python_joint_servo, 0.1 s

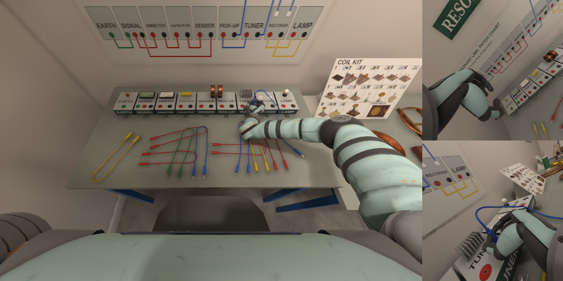R joints 64 36 -97 76 15 -95 -123, 635 -208 65, 95 25 -21, 26 -97 1, 0, tips 16 30 89, 16 47 91, 6 38 52. L joints 106 87 -60 101 128 -109 76, 470 303 488, 0 0 -100, -100 0 0, 11, tips 14 -22 91, 14 -56 92, 5 -37 62. Torso joints 286. Base. Head 0 55. Camera 105 1 578, 50 0 -86, 0 -100 0
right.servo_j([1.119, 0.628, -1.685, 1.331, 0.270, -1.663, -2.144])
right.gripper.move(0.000)
right.move_thumb(0.016, 0.030, 0.089)
right.move_index(0.016, 0.047, 0.091)
right.move_middle(0.006, 0.038, 0.052)
left.servo_j([1.854, 1.520, -1.054, 1.770, 2.236, -1.899, 1.325])
left.gripper.move(0.011)
left.move_thumb(0.014, -0.022, 0.091)
left.move_index(0.014, -0.056, 0.092)
left.move_middle(0.005, -0.037, 0.062)
torso.move(0.286)
base.move(0.000, 0.000, 0.000)
head.move(0.001, 0.962)

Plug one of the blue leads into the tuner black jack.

right.servo_j([1.130, 0.637, -1.691, 1.348, 0.321, -1.633, -2.205])
right.move_thumb(0.019, 0.048, 0.079)
right.move_index(0.021, 0.029, 0.077)
left.servo_j([1.855, 1.517, -1.055, 1.766, 2.236, -1.900, 1.324])
left.gripper.move(0.012)
left.move_thumb(0.015, -0.022, 0.091)
left.move_index(0.014, -0.057, 0.091)
left.move_middle(0.006, -0.037, 0.062)
head.move(0.000, 0.960)
